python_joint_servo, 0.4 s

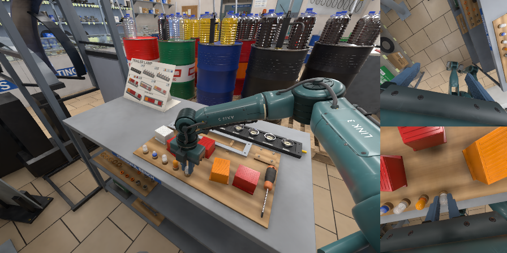R joints 97 30 -111 98 -86 72 114, 462 -114 43, 1 0 -100, -75 -67 -1, 18. L joints 143 61 -113 92 117 -112 31, 401 361 356, 0 -1 -100, 0 -100 1, 110. Torso joints 298. Base. Head -16 35. Camera 114 -24 483, 79 -23 -57, -28 -96 0
right.servo_j([1.696, 0.525, -1.932, 1.707, -1.505, 1.256, 1.995])
right.gripper.move(0.018)
left.servo_j([2.491, 1.062, -1.978, 1.609, 2.035, -1.957, 0.549])
left.gripper.move(0.110)
torso.move(0.298)
base.move(0.000, 0.000, 0.000)
head.move(-0.280, 0.611)

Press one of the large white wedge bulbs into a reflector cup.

right.servo_j([1.744, 0.540, -1.901, 1.723, -1.461, 1.307, 1.987])
right.gripper.move(0.000)
